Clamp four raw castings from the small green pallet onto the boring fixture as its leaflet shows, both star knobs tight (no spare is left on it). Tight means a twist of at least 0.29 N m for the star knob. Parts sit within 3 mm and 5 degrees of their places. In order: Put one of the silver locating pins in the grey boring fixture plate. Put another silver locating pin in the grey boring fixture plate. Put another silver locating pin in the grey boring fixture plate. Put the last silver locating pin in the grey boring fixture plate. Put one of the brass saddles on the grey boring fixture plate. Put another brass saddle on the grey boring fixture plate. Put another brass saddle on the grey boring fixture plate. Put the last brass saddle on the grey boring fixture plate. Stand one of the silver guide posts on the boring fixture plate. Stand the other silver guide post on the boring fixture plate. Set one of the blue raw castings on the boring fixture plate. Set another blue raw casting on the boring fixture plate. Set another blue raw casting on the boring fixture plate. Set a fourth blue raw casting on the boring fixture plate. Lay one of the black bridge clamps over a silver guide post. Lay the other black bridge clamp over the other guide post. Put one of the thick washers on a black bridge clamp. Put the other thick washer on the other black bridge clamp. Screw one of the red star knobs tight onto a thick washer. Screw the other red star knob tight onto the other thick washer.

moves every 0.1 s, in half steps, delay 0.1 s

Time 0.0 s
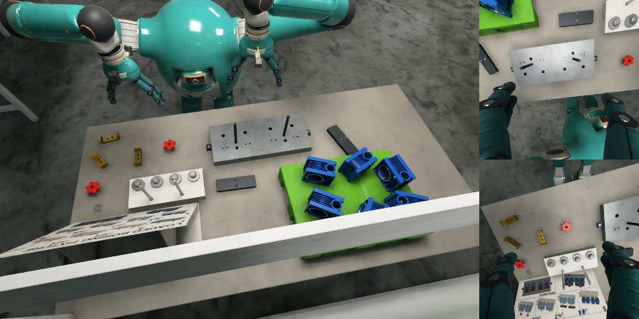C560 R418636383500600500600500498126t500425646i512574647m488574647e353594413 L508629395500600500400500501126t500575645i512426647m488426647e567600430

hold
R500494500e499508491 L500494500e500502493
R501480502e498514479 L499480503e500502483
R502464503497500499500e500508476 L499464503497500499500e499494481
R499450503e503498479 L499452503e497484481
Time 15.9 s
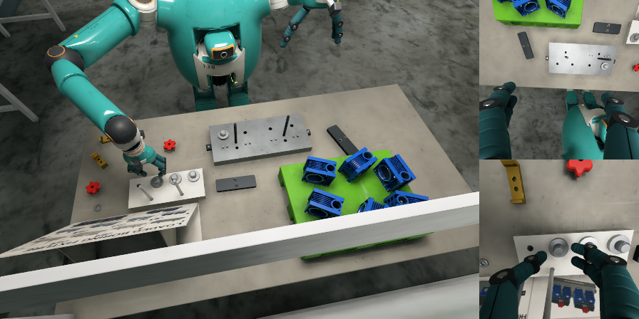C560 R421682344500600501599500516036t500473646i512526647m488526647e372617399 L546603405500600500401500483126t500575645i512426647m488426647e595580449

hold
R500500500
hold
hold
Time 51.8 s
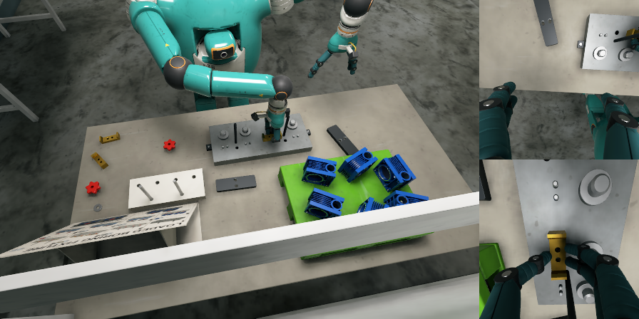C560 R525688385499600499483501599019t500480645i512516646m488516646e453624396 L579649427501600500402501482126t500575645i512426647m488426647e608589496

R514508503
R506506501
R500506500
R500508500
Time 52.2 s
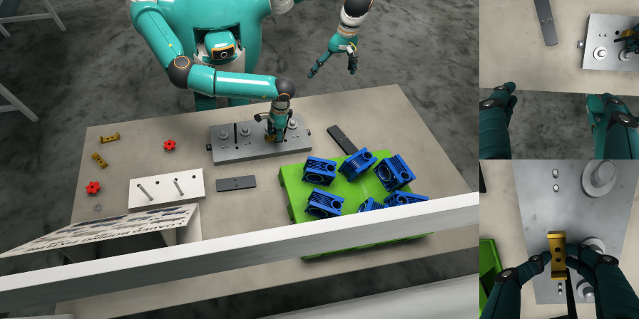C560 R528690386500600500482500598019t500480645i512516646m488516646e455625398 L579649427501600500402501482126t500575645i512426647m488426647e608589496

R500510500
R500514500
R500510500
hold
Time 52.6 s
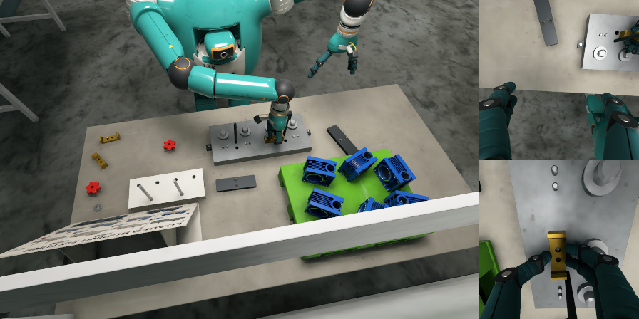C560 R528693386500600500482500598019t500480645i512516646m488516646e455627398 L579649427501600500402501482126t500575645i512426647m488426647e608589496

hold
Rt500507498i500494498m500494498
Rt500501500i500499500m500499500
Rt500499500i500502500m500502500
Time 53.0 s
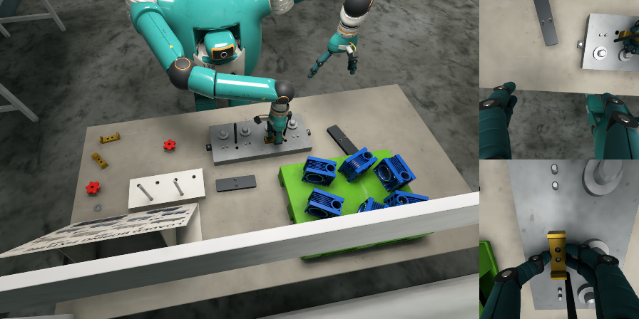C560 R528693386500600500482500598019t500480645i512516646m488516646e455627398 L579649427501600500402501482126t500575645i512426647m488426647e608589495

Rt500498500i500503500m500503500
Rt500497500i500504500m500504500
Rt500497500
Rt500497500i500503500m500503500
R500496500i500503500
R500478500t500498499m500502500
R498452501t500496500i500506500m500506500
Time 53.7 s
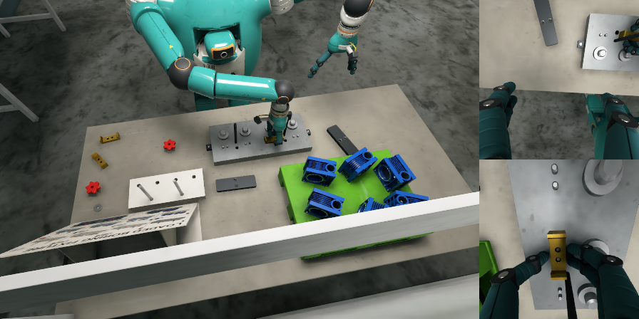C560 R528693386500600500482500598028t500475645i512521646m488521646e455627398 L579649427501600500402501482126t500575645i512426647m488426647e608589495

R491424504t500498500
R480408509501498502500t500498501i500504501e476446482
R456410517m500502501
R433424526501498502500
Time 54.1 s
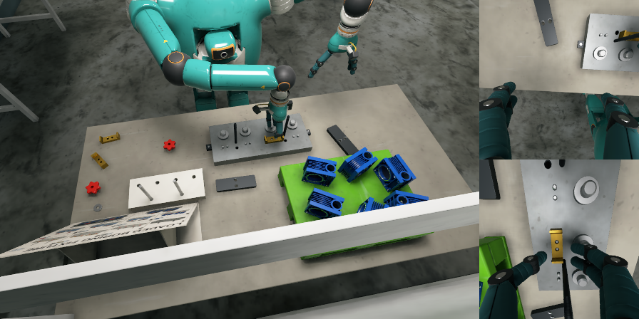C560 R526678387500600500481500598036t500473645i512526646m488526646e452618395 L579649427501600500402501482126t500575645i512426647m488426647e608589496

R413444532
R404462536502498499500
R397480533503496501500
R393490531e401494485
